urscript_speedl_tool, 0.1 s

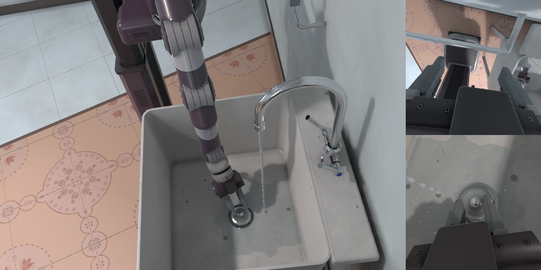R -66 1275 580, 30 77 -56, -88 0 -47, 33. L 153 791 1058, 0 100 0, 6 0 -100, 94. Camera 1871, -12 81 57, 99 15 0

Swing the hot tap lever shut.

speedl(in_tool([0.103, -0.091, -0.176, 0.22, 0.05, -0.16]), a=5) # right
rq_move(211) # right
speedl(in_tool([0.000, 0.000, 0.000, 0.00, 0.00, 0.00]), a=5) # left
rq_move(0) # left
